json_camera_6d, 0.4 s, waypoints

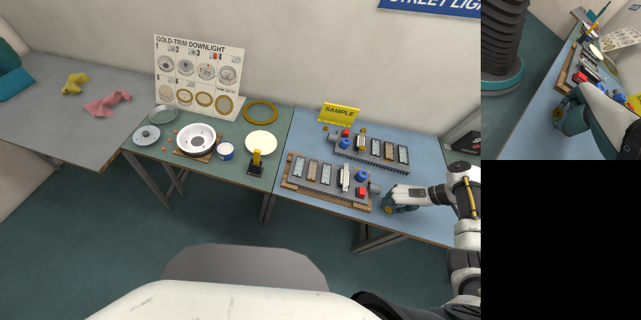R 542 179 717, 1 57 82, -93 -30 22, 9, tips 15 30 124, 15 65 125, 6 44 70, -10 40 63, -21 39 56. Base. Camera 709, 0 -57 -82
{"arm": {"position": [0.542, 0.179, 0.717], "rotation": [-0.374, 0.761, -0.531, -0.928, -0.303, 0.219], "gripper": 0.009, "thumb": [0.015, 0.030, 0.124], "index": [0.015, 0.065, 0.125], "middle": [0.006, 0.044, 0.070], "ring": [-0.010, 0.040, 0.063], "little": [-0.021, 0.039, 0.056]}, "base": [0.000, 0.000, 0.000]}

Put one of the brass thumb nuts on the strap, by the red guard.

{"arm": {"position": [0.541, 0.174, 0.710], "rotation": [-0.385, 0.755, -0.530, -0.923, -0.312, 0.225], "gripper": 0.000, "thumb": [0.016, 0.038, 0.122], "index": [0.016, 0.056, 0.123], "middle": [0.006, 0.044, 0.066], "ring": [-0.010, 0.040, 0.059], "little": [-0.021, 0.039, 0.053]}, "base": [0.000, 0.000, 0.000]}
